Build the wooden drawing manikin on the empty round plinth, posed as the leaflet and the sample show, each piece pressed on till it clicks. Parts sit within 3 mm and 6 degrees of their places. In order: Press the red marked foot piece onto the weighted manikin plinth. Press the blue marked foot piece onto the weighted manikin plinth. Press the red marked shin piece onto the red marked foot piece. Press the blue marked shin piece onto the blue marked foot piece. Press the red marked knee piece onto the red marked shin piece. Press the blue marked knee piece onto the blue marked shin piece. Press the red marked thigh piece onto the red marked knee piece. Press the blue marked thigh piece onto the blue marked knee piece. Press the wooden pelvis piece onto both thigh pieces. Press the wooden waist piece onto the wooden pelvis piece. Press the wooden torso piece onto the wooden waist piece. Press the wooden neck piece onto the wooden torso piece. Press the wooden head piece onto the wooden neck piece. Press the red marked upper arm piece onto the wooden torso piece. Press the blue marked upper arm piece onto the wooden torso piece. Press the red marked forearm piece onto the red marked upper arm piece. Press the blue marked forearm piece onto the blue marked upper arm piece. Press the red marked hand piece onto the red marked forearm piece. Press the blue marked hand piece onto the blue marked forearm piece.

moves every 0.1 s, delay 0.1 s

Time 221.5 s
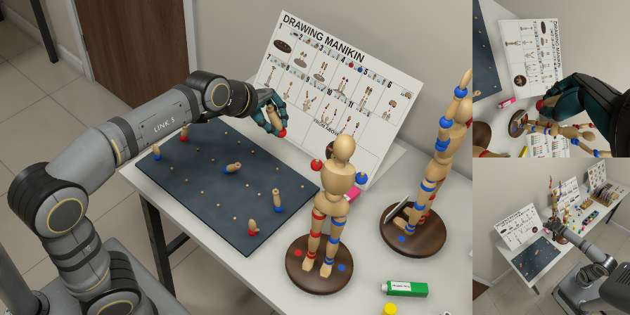C549 R519688433551585486540491591010t513524604i520547605m505547606e429655365

R522462455501495503500
R522463455501496502500
R522468454501496502500
R521476456
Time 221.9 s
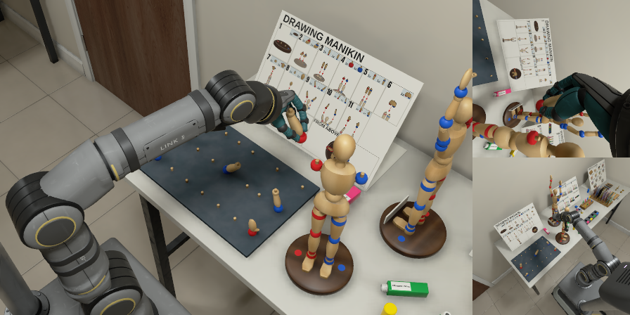C549 R526677419549586490536491593010t513524604i520547605m505547606e430655361

R516492467500498501500
R510506480500499501500
R505510492
hold
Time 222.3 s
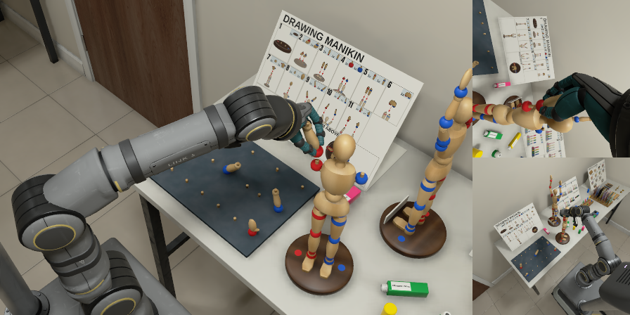C549 R530676410548587491534491594010t513524604i520547605m505547606e431655361

hold
hold
hold
R501500500t499505499i500498500
hold
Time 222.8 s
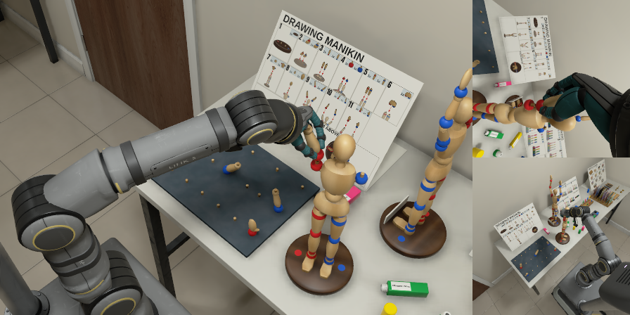C549 R530676410548587491534491594010t513524604i520547605m505547606e431655361

R502501500
hold
hold
hold
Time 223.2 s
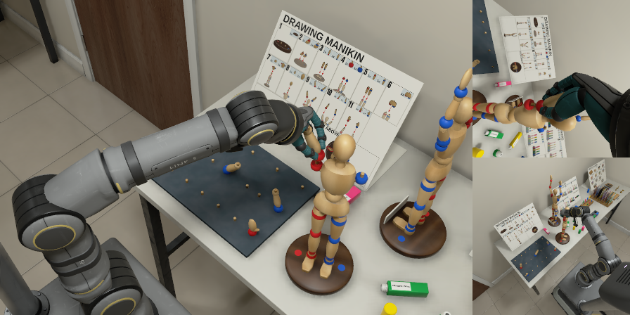C549 R531677410548587491534491594010t512524604i520547605m505547606e431655361

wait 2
Re499496500
R500501500e498492499
Re497488499
Re497485498
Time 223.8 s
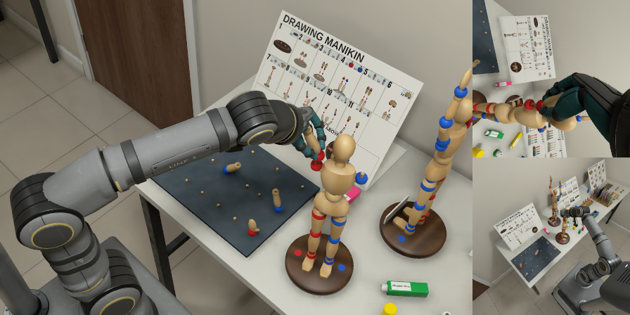C549 R530677410548587491534491594010t512524604i520547605m505547606e430653360

Re498482498
Re498479498
Re498477498
Re498476498
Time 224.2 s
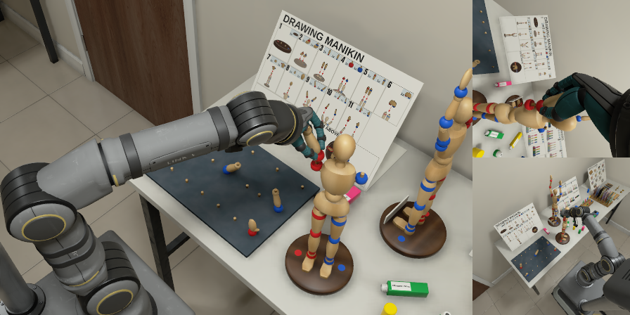C549 R530677410548587491534491594010t512524604i520547605m505547606e429646360

Re499476499
Re500476499
Re501476499
R501500500e501476499
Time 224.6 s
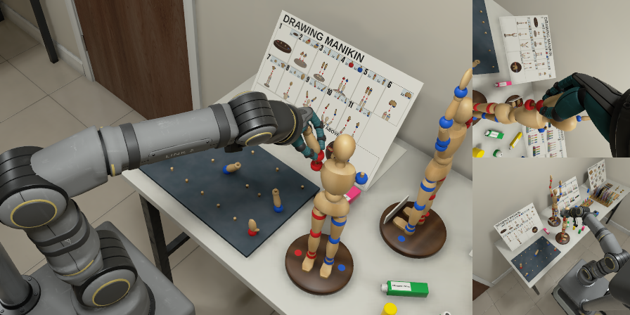C549 R530677410548587491534491594010t512524604i520547605m505547606e429637359

Re502478500
R501499501e502481500
Re502485500
Re501489500
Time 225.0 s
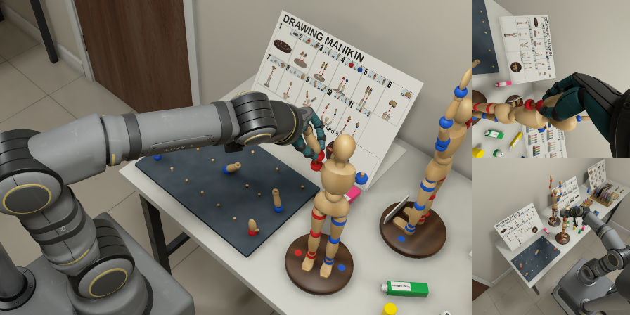C549 R530677410548587491534491594010t512524604i520547605m505547606e429629359

hold
hold
hold
hold
R501500500500501499500t500507498i499497499
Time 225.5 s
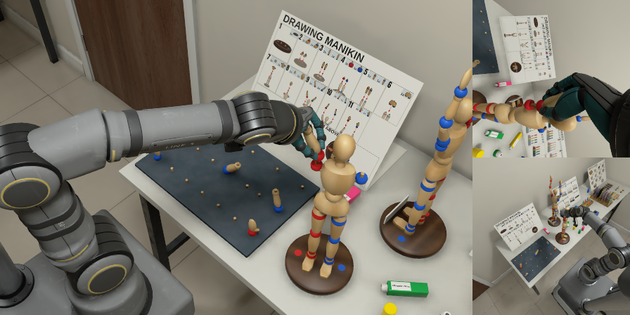C549 R530677410548587491534491594010t512524604i520547605m505547606e430628359

R500502501500503497500
R500504502500504496500
R500504502
R501505501
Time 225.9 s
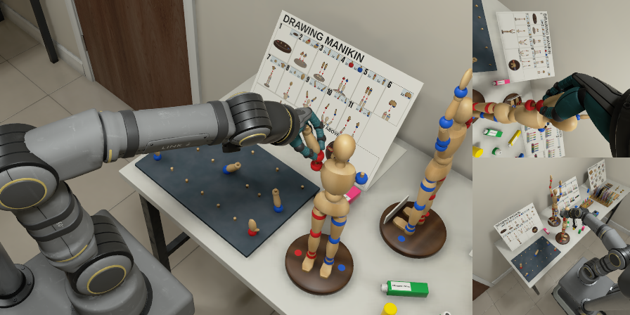C549 R530678410551585489537489592010t512525604i520547605m505547606e428628359

R501505500
R501506500
R501506500
R501505500
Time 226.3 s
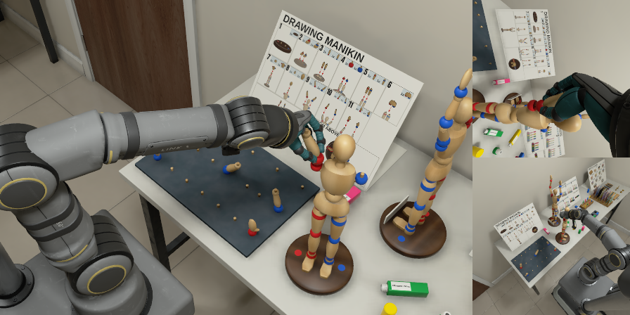C549 R530680410551585489537489592010t512525604i520547605m505547606e429628359

hold
hold
hold
R501503500
R501506500
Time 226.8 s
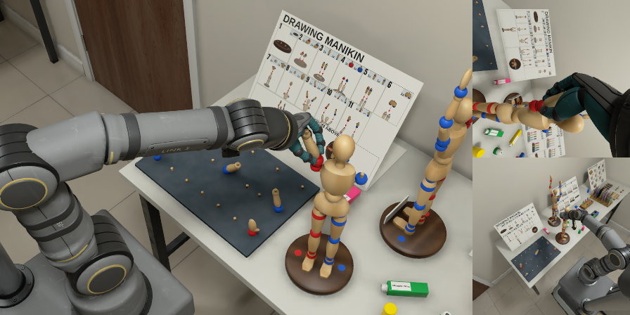C549 R530681410551585489537489592010t512525604i520547605m505547606e429628359

R501507500
R501508500
hold
R502508500
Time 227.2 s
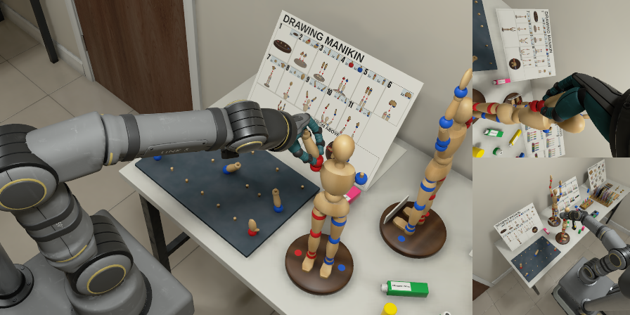C549 R530681410552585489537489592009t511525604i520546605m505548606e429628359

R502508500499500501500t503505499m501496498
R502509500
hold
R502509500
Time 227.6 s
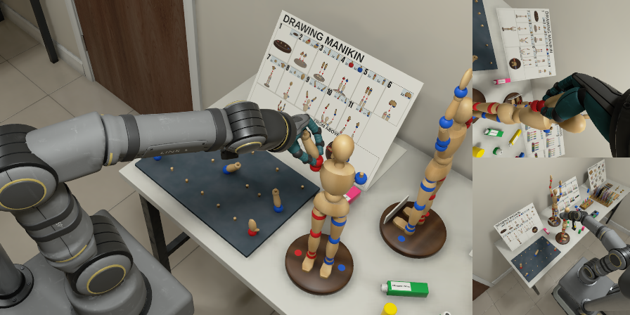C549 R530681410552584489537489592010t511525604i520546605m506549606e429628359

hold
hold
R502501500500500501500t501503500i500499500m500497499
R502502500t500501500i500499500m500499500
R503503500t500499500i500501500m500501500
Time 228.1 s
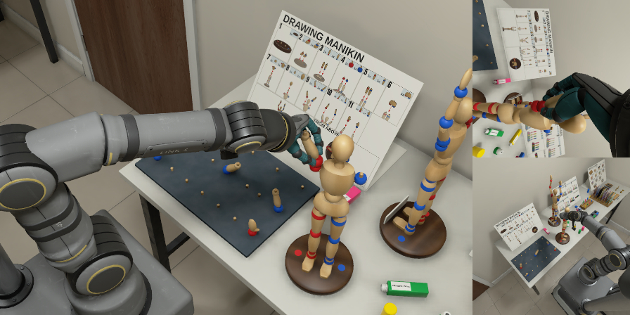C549 R530681410552585489538489592011t510524604i520546605m506549606e428628359

Rt500498500i500502500m500502500
Rt501498500i500503500m500502500
R501500500t501498500i500503500m500503500
R496492501t502493500i501512500m500511499
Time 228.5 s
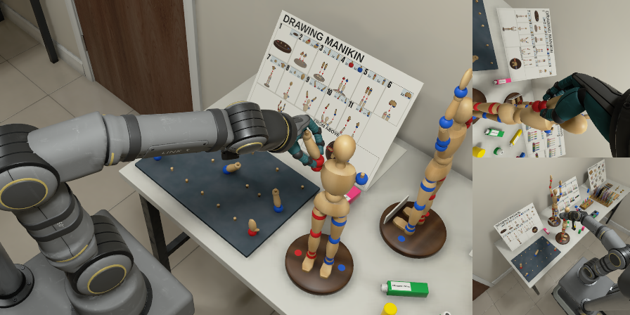C549 R530682410552585489537489592017t510521604i520549605m506552606e429628359

R489481503t502492500i500514499m499512498
R479469507501501502500t502495500i500510500m500507499
R472466511502501504500t501500500i500503500m500501500
R472489520505502508500t501503501
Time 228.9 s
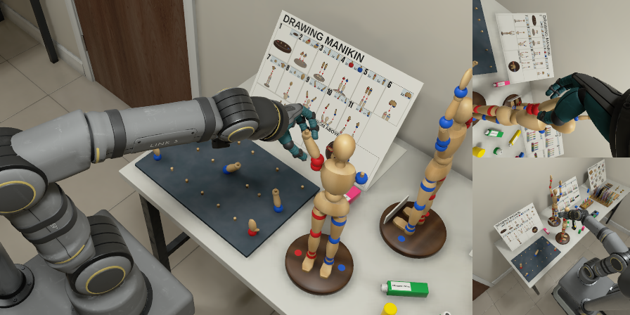C549 R524673412550586489538489592034t512515604i520561605m506562605e422630358

R476519528508503513500t500502500i500501500m500500501
R483542531510504516500t500501500m500501500
R488548530511504518500
R490549527512504518500
